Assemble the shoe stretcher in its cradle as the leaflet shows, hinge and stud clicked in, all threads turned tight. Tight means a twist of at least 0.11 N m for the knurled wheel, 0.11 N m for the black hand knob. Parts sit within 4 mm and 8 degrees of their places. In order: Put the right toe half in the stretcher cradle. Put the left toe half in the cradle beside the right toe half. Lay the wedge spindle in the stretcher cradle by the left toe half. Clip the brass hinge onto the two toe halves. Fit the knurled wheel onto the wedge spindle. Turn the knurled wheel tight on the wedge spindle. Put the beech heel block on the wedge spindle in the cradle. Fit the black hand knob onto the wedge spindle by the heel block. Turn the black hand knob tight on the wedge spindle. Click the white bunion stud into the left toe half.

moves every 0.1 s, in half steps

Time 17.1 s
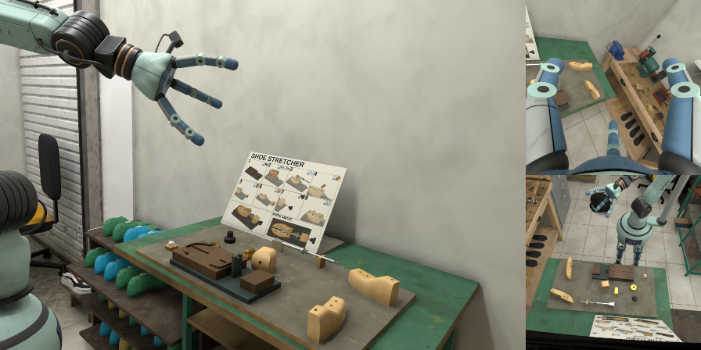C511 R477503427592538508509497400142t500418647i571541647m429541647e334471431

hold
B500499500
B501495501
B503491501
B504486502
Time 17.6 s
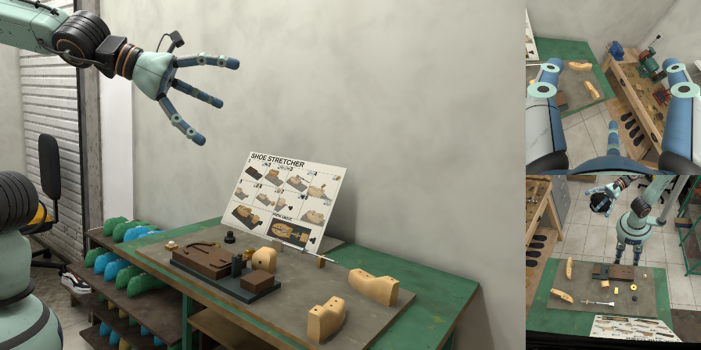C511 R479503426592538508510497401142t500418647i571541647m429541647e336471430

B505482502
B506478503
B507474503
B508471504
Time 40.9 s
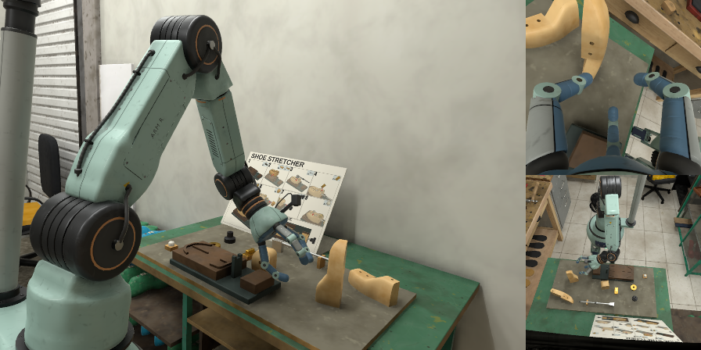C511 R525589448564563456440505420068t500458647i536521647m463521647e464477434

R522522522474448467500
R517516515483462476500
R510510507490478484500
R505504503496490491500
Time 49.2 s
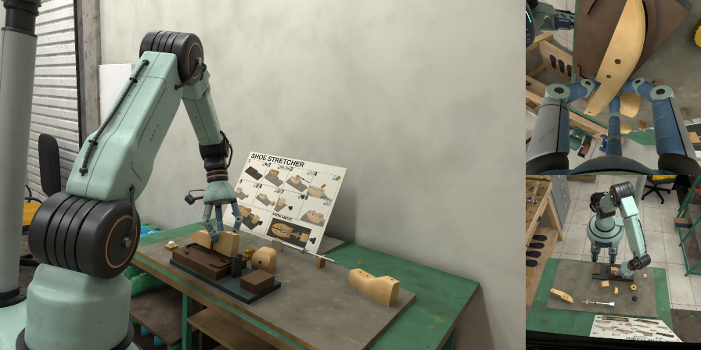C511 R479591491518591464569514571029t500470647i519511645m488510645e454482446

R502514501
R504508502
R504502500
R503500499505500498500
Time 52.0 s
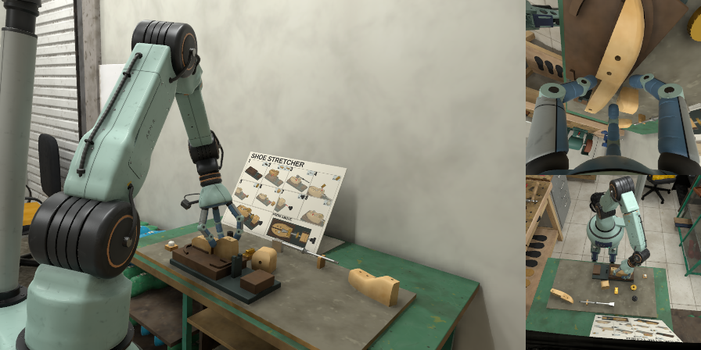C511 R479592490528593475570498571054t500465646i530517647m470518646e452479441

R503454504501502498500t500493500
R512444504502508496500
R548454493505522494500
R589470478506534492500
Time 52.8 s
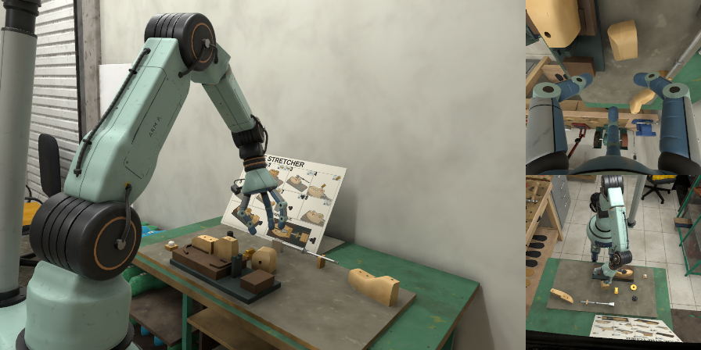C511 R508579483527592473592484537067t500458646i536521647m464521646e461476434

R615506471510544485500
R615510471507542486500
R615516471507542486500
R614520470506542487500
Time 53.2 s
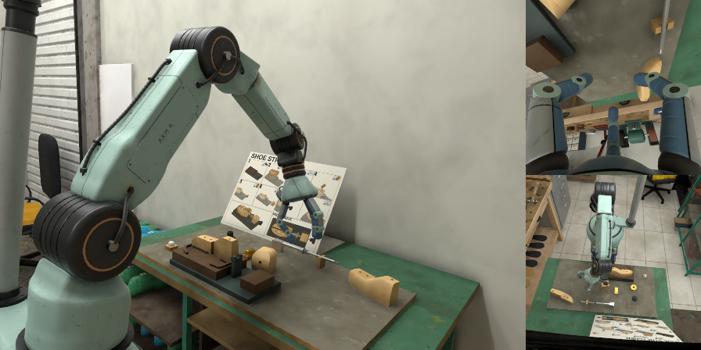C511 R536582475526591469596473499067t500458646i536521647m464521646e472481435

R614524470507542486500
R610528472507540486500
R602532475507538486500
R589534478507534486500
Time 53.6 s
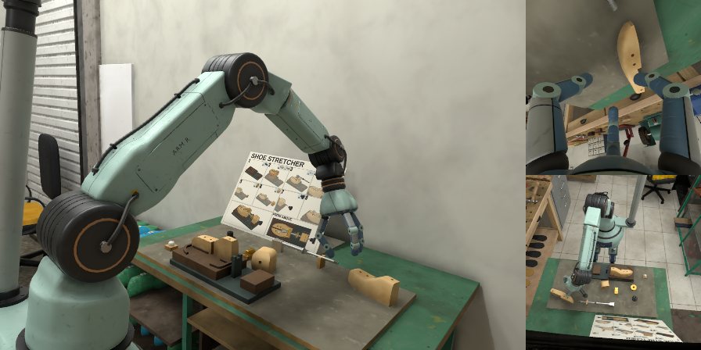C511 R559588469524591466588465469067t500458646i536521647m464521646e486492437

R566528484505524489500
R546520489504516493500
R522512496
R507504499
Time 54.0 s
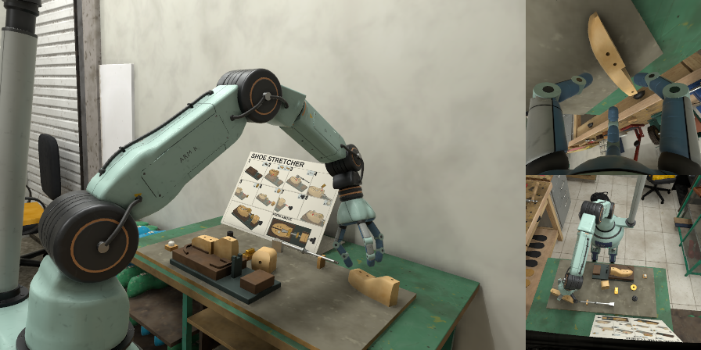C511 R568592467524591465583462459067t500458646i536521647m464521646e493499438

R500500500501500498500
hold
hold
R504516496
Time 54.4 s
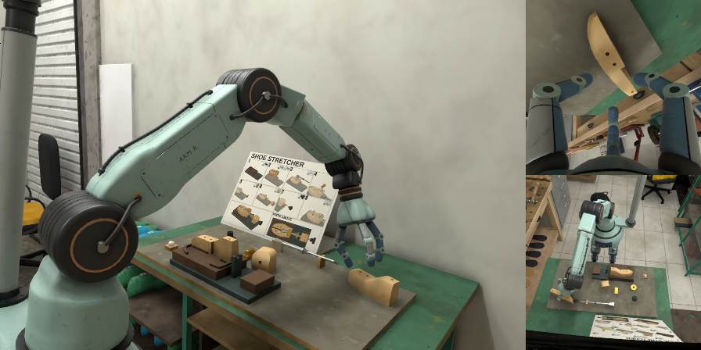C511 R568592467525591466583462459067t500458646i536521647m464521646e493498438

R508530488
R509534487
R508530488
R507526490
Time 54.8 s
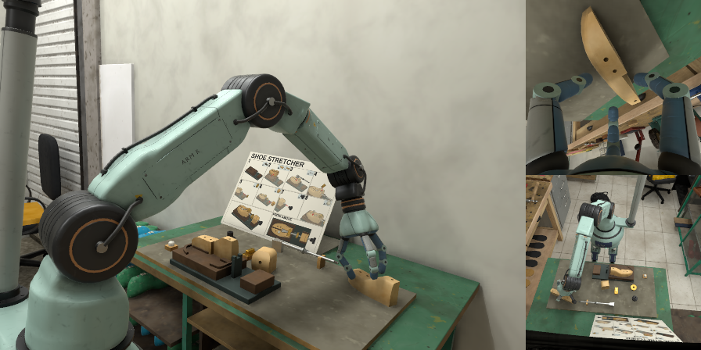C511 R570599464524591465583462459067t500458646i536521647m464521646e495501438

R507524490
R507524490
R504522491
R503512495
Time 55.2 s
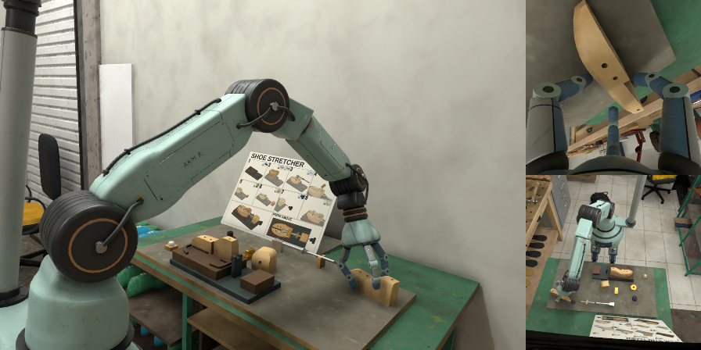C511 R571604462524591466583462459067t500458646i536521647m464521646e497503438

R501504498
hold
Rt500505500i496497500m504498500
hold
Rt500505500i495497500
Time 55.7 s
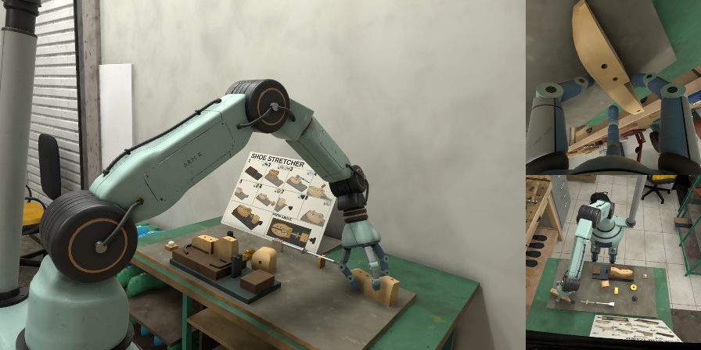C511 R571604462525591466583462459060t500462647i533519647m467519646e497503438

Rt500505500i495498500m504498500
Rt500505500i495498500m504498500
Rt500505500i495497500
Rt500505500i495497500m503498500
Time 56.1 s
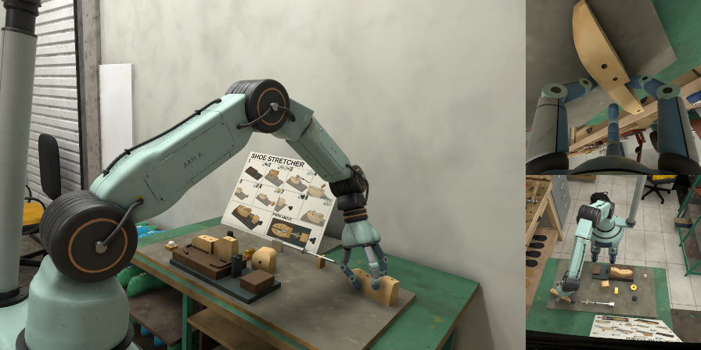C511 R571604462525591466583462459049t500468647i527516647m471517646e497503438

Rt500505500i495497500m503498501
Rt500505500i495497500m503498501
Rt500499500i500500499m504498500
Rt500499500m505497500
Rm505497500
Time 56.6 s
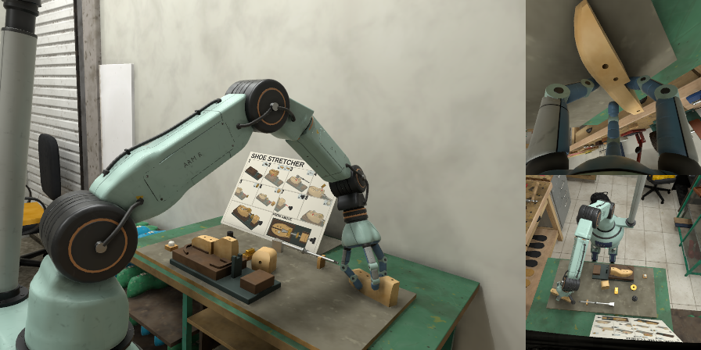C511 R571604462525591466583462459044t500470647i526515647m475514647e497503438

Rm504497500
Rm505497500
Rm505497500
Ri501500501m505497500
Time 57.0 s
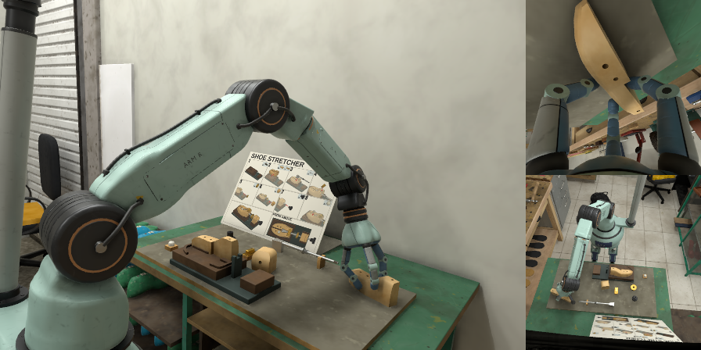C511 R571604462524591466583462459039t500470647i526515646m481511647e497503438

Rt500501499i500499500m502499499
Rt500505498i495497498m506497497
Rt500507498i492495497m508496496
Rt500505499i493496498m506497497
Rt500505499i492496497m506498497
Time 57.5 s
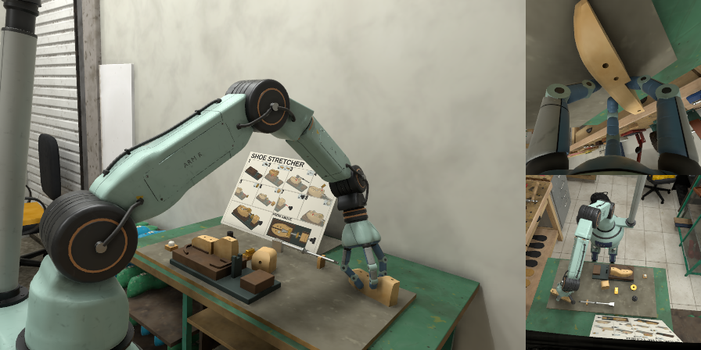C511 R571604462524591466583462459033t500474646i526515646m484507645e497503438

Rt500505499i490495497m507498497
hold
Rt500505498i489494496m507499497
hold
Rt500505498i489493496m508499497
hold
R499488502
R497466501m508500498
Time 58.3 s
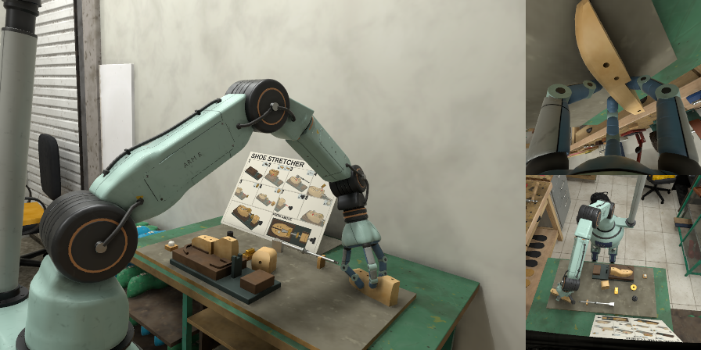C511 R571603462524591466583462459032t500475645i526515646m485507645e497503438

R479450503500498500500i488493496
R450444506501496498500m507501498
R424440509503494499500i486493495m508501497
R408442510503492499500t500505498i485492494m510500496
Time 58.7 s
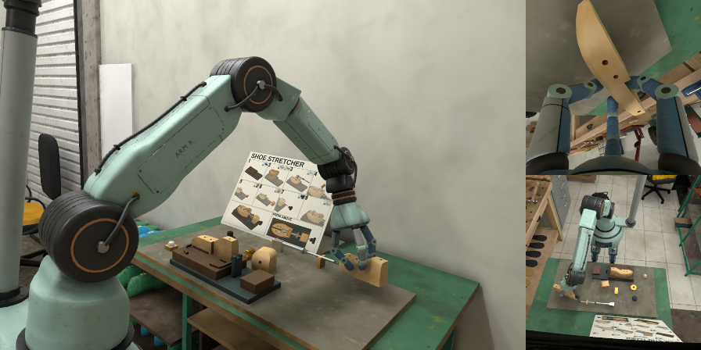C511 R561592463526591467584462461031t500475645i526514646m485507645e488492435

R401446511504492500500t500506498i484492494
R396452511504492500500
R391460512504490500500m511501496
R391466512504490500500i485492494
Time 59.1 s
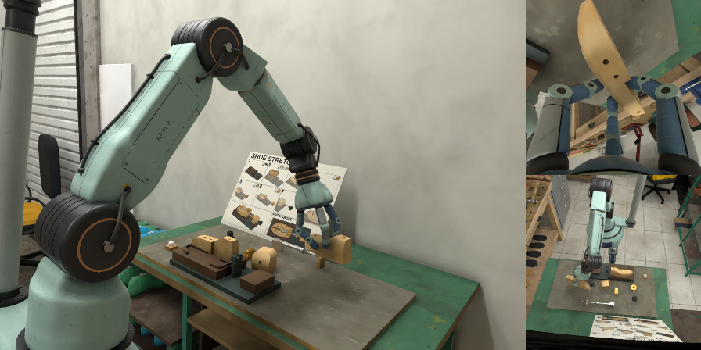C511 R538581466530591473586462466030t500476645i526515646m486507645e472477429

R391470512503492499500
R388474513504492497500i486492494m511502496
R388478513504492500500
R386482512504490500500t500504499
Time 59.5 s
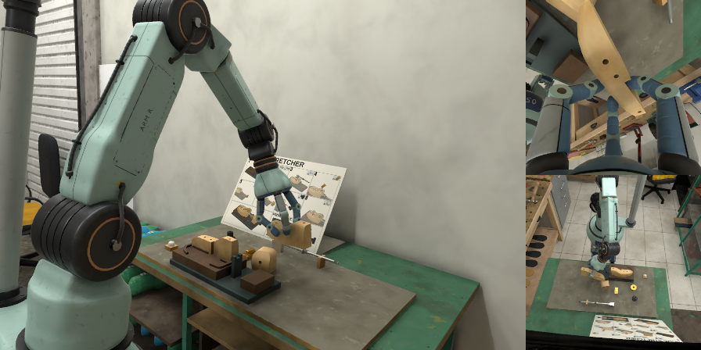C511 R514576469534591478587461471030t500477645i527515646m486507645e458469421

R386488512504490500500i485492494
R386492512504492500500
R386500512504492500500
R384508513505490498500i484493494m510502496
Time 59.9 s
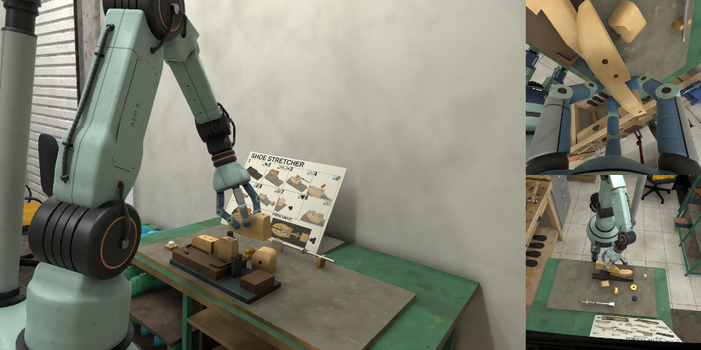C511 R490574472537591483589460477030t500477645i527515646m486508645e449465415

R386516512504490497500
R394524512503492499500
R416538512502494501500t500503498
R450552511502496501500
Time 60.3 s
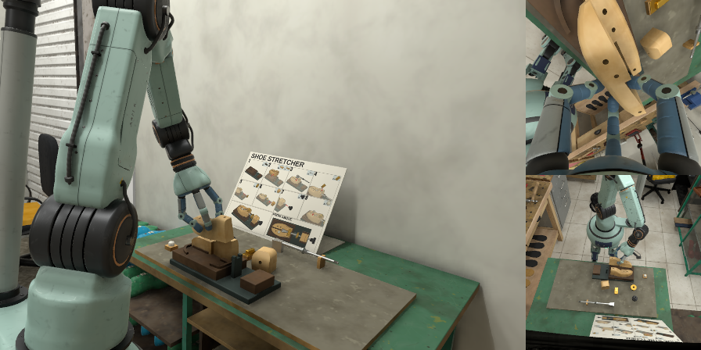C511 R468579474540591488589458482030t500477645i526515646m486508645e445465417

R479560507
R496556504
R501538503t501503499
R501516503
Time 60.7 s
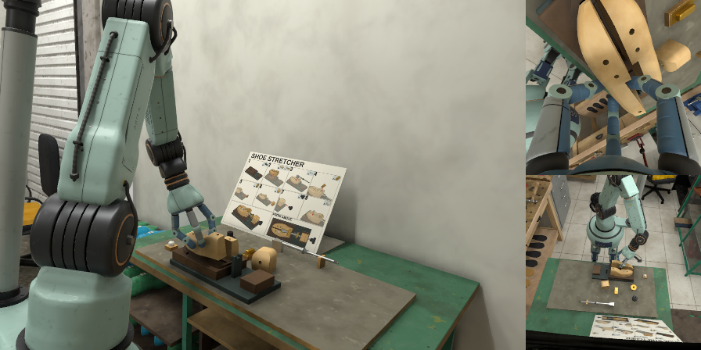C511 R465591476540591488589459482030t500477644i526515646m486508645e444469426

hold
R500500500i484493493
hold
R502502501501500503500t501502499
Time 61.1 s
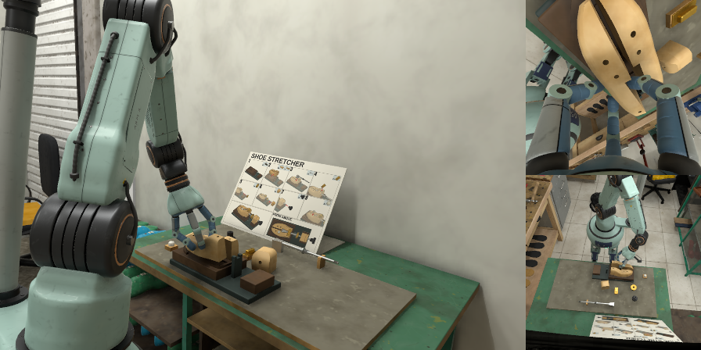C511 R466591476540591489589459482030t500477644i526515646m486508645e444469427

R505504503502500505500
R505508503502498505500t501502500
R502512501t501502500
R499510497t501502500
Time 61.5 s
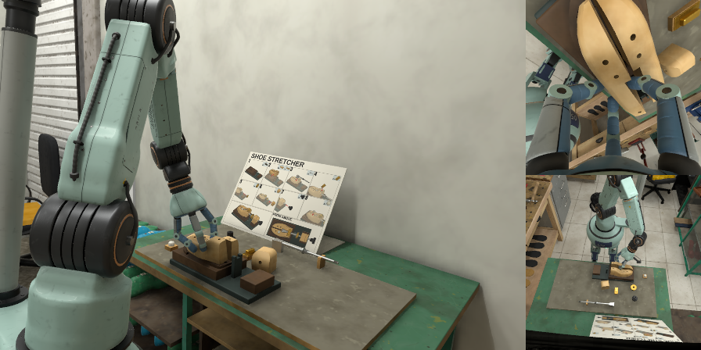C511 R466593476537592490591462482031t500477645i526515646m486508645e445469427

R498504495t501503499
R499502497499500502500t501503499m510501497
R502500501496500504500t501502499i484493494
R503500504492500507500t501502499
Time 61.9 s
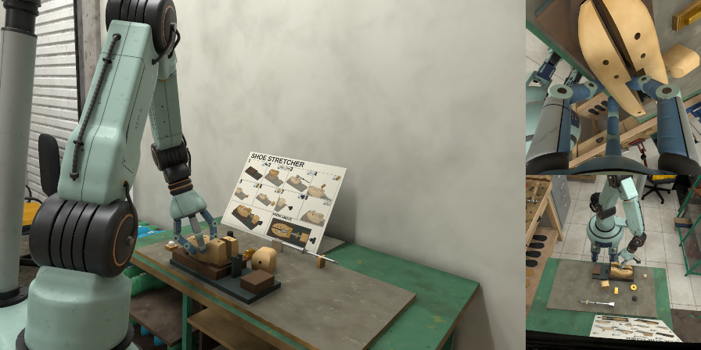C511 R466594476535593488591463483031t500477645i526515646m486508645e446470428

R503502504492500507500t501502499i483493493
R503502504493500505500t501502499
Rt501502499
R500500500i484492494
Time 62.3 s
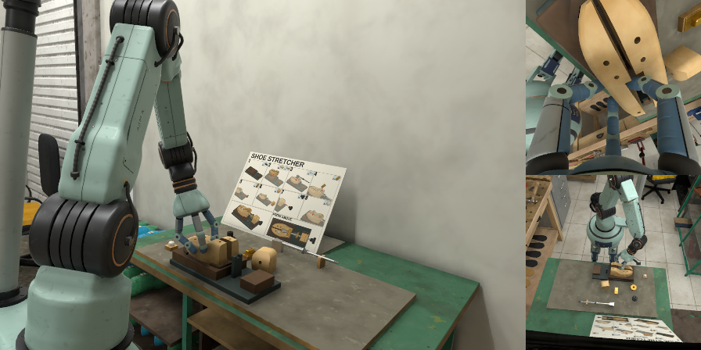C511 R466594476532593484593466485030t500477645i526516646m485508645e446471430

Rm510502496
Rt501502500
Rt500501500i492496497m505501498
Rt500500499i499500500m500500501
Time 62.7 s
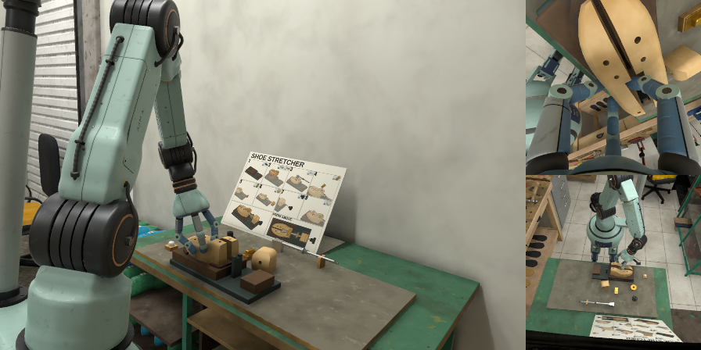C511 R466594476532593484593466485031t500477645i526516646m485508645e446471430

Rt500498500i502501500m498501500
Rt500496500i503502500m496502500
hold
Rt500497500
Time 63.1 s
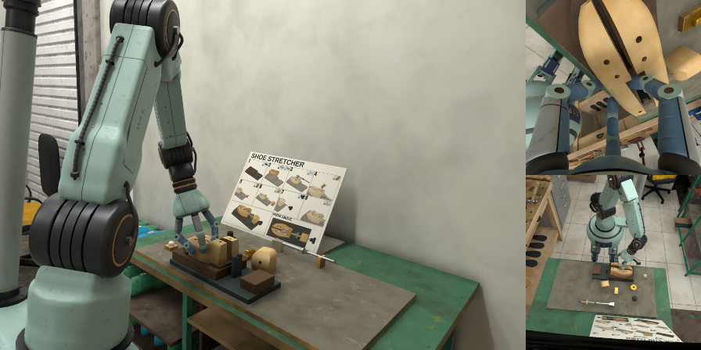C511 R466594476532593484593466485037t500473645i528517646m482509645e446471430

Rt500499500i502502500m499501500
Rt500501500
Rt500501500i502502500
Ri502502500
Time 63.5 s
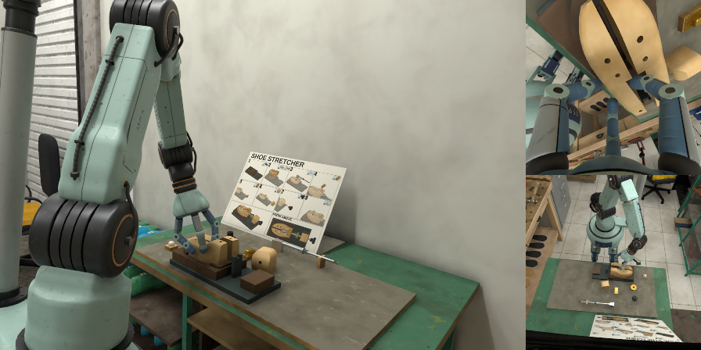C511 R466594476532593484593466485039t500473645i529518646m481510645e446470429

hold
Ri502501500
Ri502501500
R502496501
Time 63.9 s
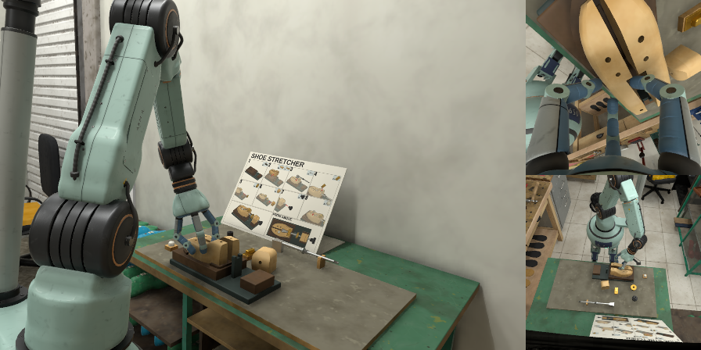C511 R466594476532593484593466485039t500473645i529518646m481510645e446470429

R502486501
R499474502i502501501
R494464504t500499500i500500501m497502500
R493464505t500497501i497498501m492505501
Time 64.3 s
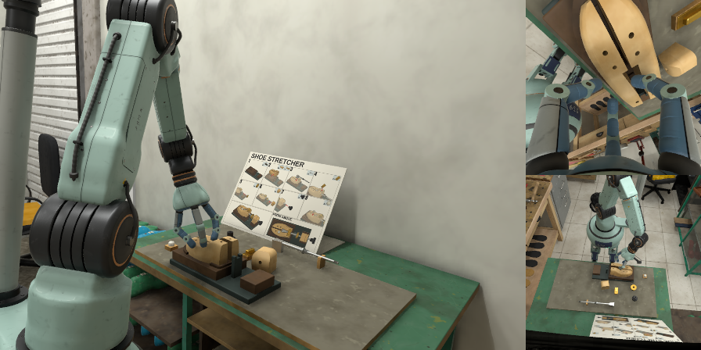C511 R466590477532594484593466484041t500473645i531519646m481510645e446469426

R495468506i495497500m492505501
R496478504t500497501m494504501
Rt500498501i498498500
R500496500
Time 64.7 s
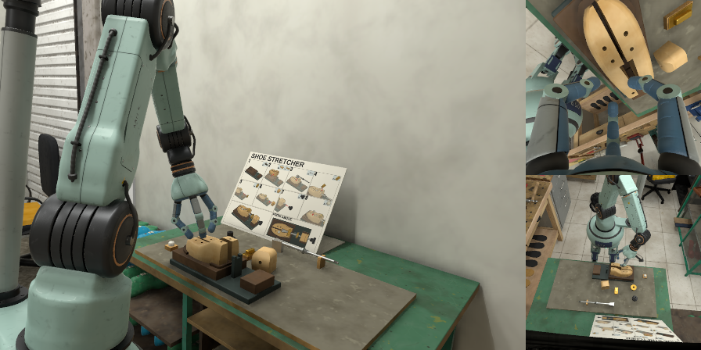C511 R465584478532593484593466485046t500470646i527517646m473515646e445468423

hold
R500500500m500501500
Rt500497501i502501501m498502501
Rt500485504i513507504m487508504
Rt500468504i528516504m472517504
